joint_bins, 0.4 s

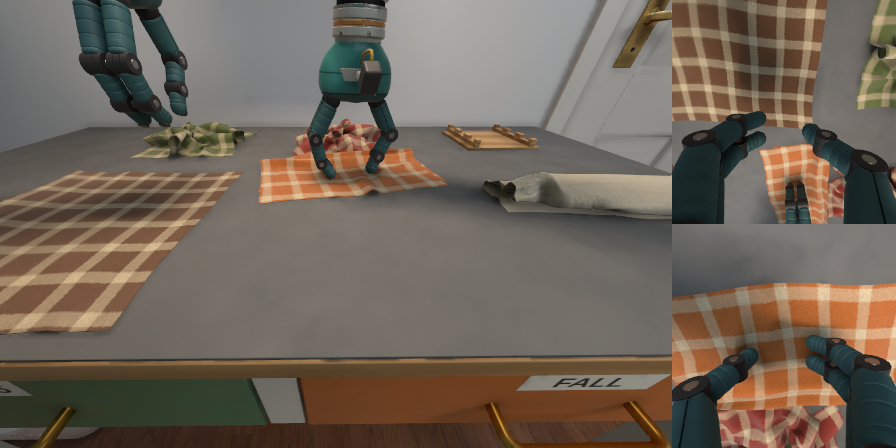R joints 96 35 -64 83 78 -92 -34, 533 -19 196, 0 4 -100, -19 98 3, 48, tips 0 -35 146, 12 30 147, -12 30 147. L joints 102 70 -69 108 -85 90 62, 491 198 283, 1 0 -100, 100 0 1, 36, tips 0 27 146, 12 -26 147, -12 -26 147. Torso joints 406. Base. Head 0 35. Camera 187 0 329, 82 0 -57, 0 -100 0

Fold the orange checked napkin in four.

129 126 128 123 127 128 127 89 128 135 127 128 125 127 128 126 127 128 128 128 128 128 128 128 73 128 128 128 128 128 128 128 128 128 128 128 128 128 128 128
